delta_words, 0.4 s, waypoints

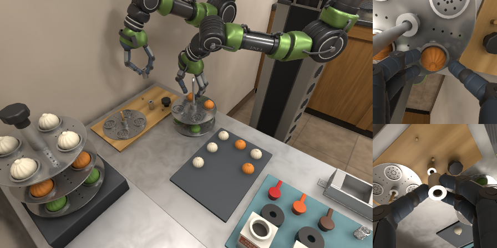R -170 402 703, 12 99 -5, 95 -10 30, 10, tips 0 -14 144, 12 14 145, -12 13 146. L 4 469 653, 0 100 0, -86 0 51, 34, tips 0 26 146, 12 -26 147, -12 -26 147. Base. Camera 575, -2 70 72, 100 3 0

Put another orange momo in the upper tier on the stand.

R right 91 up 56 near 55 tipaway 0 close 10t500515493i500486494m500488495 L right 70 up 25 near 64 cw 3 open 12t500506500i500494500m500494500 B500500500
